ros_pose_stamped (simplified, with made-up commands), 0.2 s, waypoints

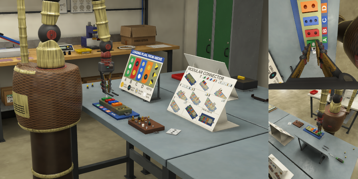R 349 -130 106, 0 0 -100, -95 32 0, 17. Base. Camera -1178 -1857 725, 69 67 -26, 70 -72 0
pose: {position: {x: 0.3486, y: -0.1296, z: 0.1061}, orientation: {x: 0.583, y: -0.812, z: 0.001, w: 0.002}}
gripper: {position: 0.0173}
base: {forward: 0.0000, left: 0.0000, turn_left: 0.000}

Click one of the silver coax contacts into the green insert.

pose: {position: {x: 0.3438, y: -0.1618, z: 0.1251}, orientation: {x: 0.499, y: -0.867, z: 0.001, w: 0.002}}
gripper: {position: 0.0213}
